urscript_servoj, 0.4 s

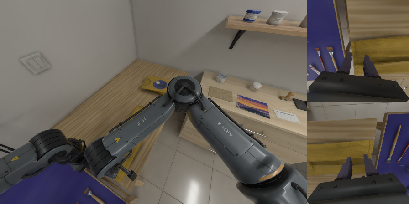R joints 100 3 -104 106 -71 -3 152, 388 68 81, 14 9 -99, -66 75 -3, 36. L joints 104 34 -114 107 -70 10 1, 458 162 73, -4 -5 -100, 34 -94 4, 36. Torso joints 321. Base. Head -30 50. Camera 227 -39 670, 56 -32 -77, -50 -87 0
servoj([1.7516, 0.0447, -1.8134, 1.8512, -1.2429, -0.0444, 2.6504]) # right
rq_move(157) # right
servoj([1.8141, 0.5975, -1.9840, 1.8589, -1.2151, 0.1725, 0.0229]) # left
rq_move(157) # left
set_torso([0.321])
set_base([0.000, 0.000, 0.0000])
set_head([-0.5244, 0.8714])

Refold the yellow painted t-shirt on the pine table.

servoj([1.7031, -0.0374, -1.8085, 1.8230, -1.2522, -0.0936, 2.8041]) # right
servoj([1.7870, 0.5922, -1.9786, 1.8542, -1.2312, 0.1258, 0.1883]) # left
set_base([0.000, 0.000, -0.0005])
